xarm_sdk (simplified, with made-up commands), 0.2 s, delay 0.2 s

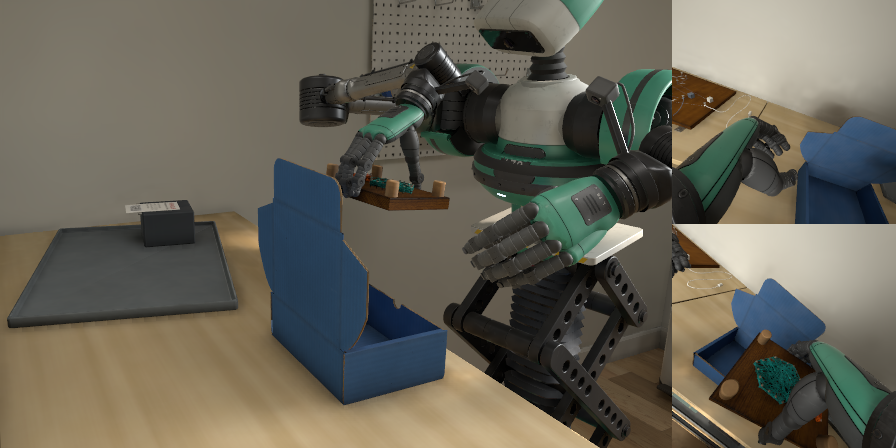R 464 7 224, 12 6 -99, 99 -4 11, 96, tips 15 -17 120, 21 113 120, 4 111 123, -13 111 120, -28 104 102. L 569 278 222, 23 -77 -59, -96 -29 0, 30, tips 15 -25 125, 21 -69 125, 4 -69 125, -12 -70 122, -27 -72 109. Base. Camera 1138 705 430, -61 -74 -26, -77 63 1
right.set_servo_cartesian([464.0, 7.1, 223.8, 173.5, -3.8, 88.0])
right.set_gripper_position(850)
right.move_thumb(15.3, -17.1, 120.3)
right.move_index(20.9, 112.5, 120.3)
right.move_middle(4.3, 111.4, 123.2)
right.move_ring(-12.7, 111.2, 119.7)
right.move_little(-28.4, 104.3, 102.2)
left.set_servo_cartesian([569.1, 277.6, 221.9, 179.8, -53.9, -73.3])
left.set_gripper_position(264)
left.move_thumb(15.0, -24.5, 124.5)
left.move_index(21.0, -69.3, 125.4)
left.move_middle(4.1, -69.3, 124.9)
left.move_ring(-12.4, -69.7, 121.6)
left.move_little(-27.4, -71.7, 109.4)
base.move(0.0, 0.0, 0.0)

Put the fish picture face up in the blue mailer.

right.set_servo_cartesian([464.6, 8.1, 224.0, 173.5, -3.7, 88.0])
right.move_thumb(12.7, -7.6, 122.4)
right.move_index(20.8, 103.0, 123.6)
right.move_middle(5.0, 102.9, 124.9)
right.move_ring(-11.8, 105.5, 121.6)
right.move_little(-28.4, 104.6, 102.5)
left.set_servo_cartesian([569.7, 278.6, 221.3, 179.8, -54.0, -73.2])
left.set_gripper_position(265)
left.move_thumb(15.2, -24.5, 124.5)
left.move_index(20.9, -69.3, 125.1)
left.move_middle(4.1, -69.0, 125.4)
left.move_ring(-12.5, -70.2, 121.7)
left.move_little(-27.3, -71.5, 109.4)
base.move(-12.7, 88.8, -5.8)
